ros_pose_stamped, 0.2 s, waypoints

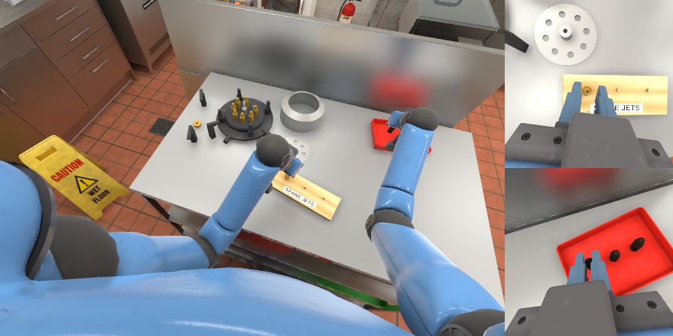R 756 -389 986, 67 -17 -72, -24 -97 0, 11. L 484 -26 999, 41 -25 -88, -51 -86 0, 24. Base. Camera 97 14 1606, 50 11 -86, 21 -98 0
right_pose: {position: {x: 0.7563, y: -0.3892, z: 0.9860}, orientation: {x: 0.921, y: -0.113, z: 0.369, w: 0.047}}
right_gripper: {position: 0.0108}
left_pose: {position: {x: 0.4844, y: -0.0263, z: 0.9987}, orientation: {x: 0.934, y: -0.256, z: 0.239, w: 0.066}}
left_gripper: {position: 0.0236}
base: {forward: 0.0000, left: 0.0000, turn_left: 0.000}

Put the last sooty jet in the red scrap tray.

right_pose: {position: {x: 0.7563, y: -0.3883, z: 0.9725}, orientation: {x: 0.922, y: -0.113, z: 0.369, w: 0.045}}
right_gripper: {position: 0.0000}
left_pose: {position: {x: 0.4835, y: -0.0256, z: 0.9774}, orientation: {x: 0.935, y: -0.252, z: 0.239, w: 0.065}}
base: {forward: -0.0004, left: -0.0006, turn_left: 0.000}
